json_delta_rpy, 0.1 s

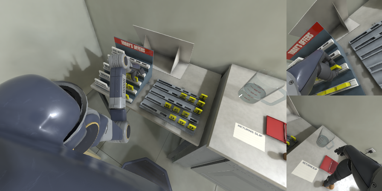R 516 -339 1119, 0 0 -100, 100 0 0, 96, tips 15 -12 123, 21 106 124, 4 106 125, -13 107 122, -28 104 102. L 503 353 908, -2 1 -100, -99 -11 2, 0, tips 15 -35 124, 16 -55 125, 7 -45 63, -10 -43 56, -22 -42 51. Base. Head 32 56. Camera 94 37 1470, 48 30 -83, 53 -85 0

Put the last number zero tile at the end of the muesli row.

{"left": {"position": {"x": 0.2, "y": 0.2, "z": 0.6}, "thumb": {"thumb_x": -1.0, "thumb_y": 4.5, "thumb_z": 1.0}, "index": {"index_x": -0.6, "index_y": -4.5, "index_z": 1.5}}}
